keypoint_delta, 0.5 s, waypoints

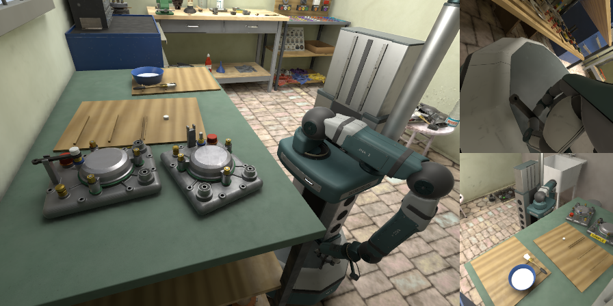R 459 971 579, 7 99 14, -79 -3 61, 1, tips 18 34 107, 19 55 108, 6 45 63. Base. Camera 1251, 3 59 81, 100 -6 0

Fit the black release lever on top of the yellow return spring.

R533317432500499498509500494t500507496i502491494m500500500 B500500500
